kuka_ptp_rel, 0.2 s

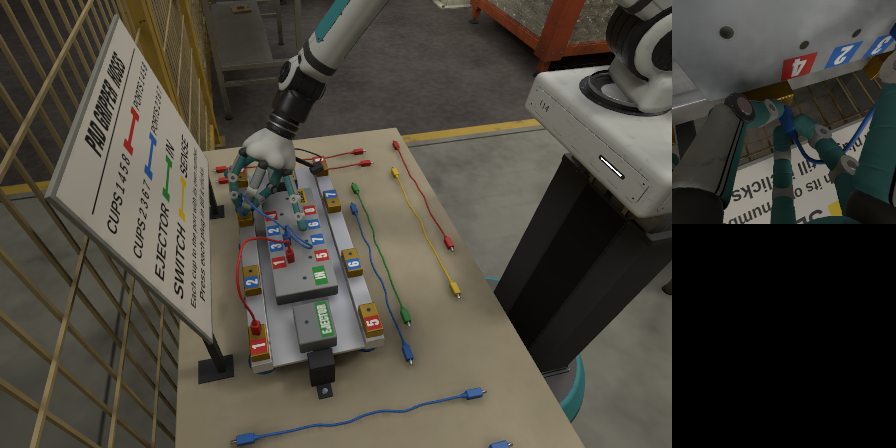R joints 18 50 94 76 32 -119, 730 -79 119, 53 36 -77, 62 44 64, 15, tips 0 -14 147, 113 -37 129, 11 12 147, -11 12 147, -113 -36 129. Torso joints 806. Base. Camera 698 517 668, -16 -67 -73, -97 23 1

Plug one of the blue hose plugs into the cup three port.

PTP_REL {A1 -0.12, A2 0.58, A3 -0.23, A4 0.64, A5 -0.15, A6 -0.63}
GRIP(22.5)
SET_middle({middle_x 0.0, middle_y -0.9, middle_z 0.0})
SET_ring({ring_x 1.1, ring_y -0.9, ring_z -0.1})
